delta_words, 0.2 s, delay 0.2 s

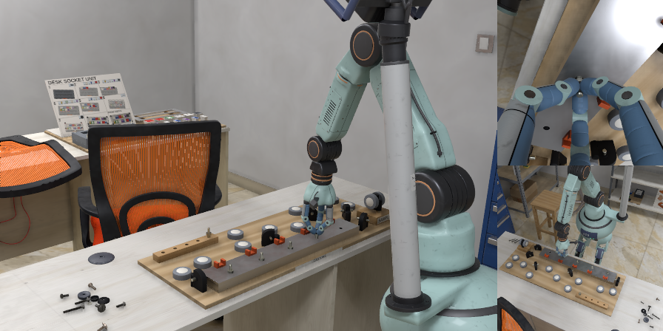R 211 680 1545, -2 100 4, -66 -5 75, 3, tips 0 -9 146, 8 4 147, -9 5 146. Base. Camera 748, 0 30 95, 100 -2 0

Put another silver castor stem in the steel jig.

R down 8 close 3t500505497i493497497m507495496 B500500500
